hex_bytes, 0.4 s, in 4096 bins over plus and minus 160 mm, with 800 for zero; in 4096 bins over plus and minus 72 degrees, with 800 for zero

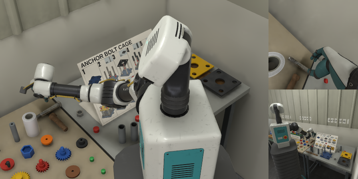R -432 1132 1252, 13 99 8, -68 3 73, 34, tips 15 22 125, 24 71 125, 7 72 125, -10 40 66, -21 39 60. Base. Camera 1237, -1 66 75, 100 2 0

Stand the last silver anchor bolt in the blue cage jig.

84180C9C4800800800A59800800800800800800800800800800800800800800800800800800
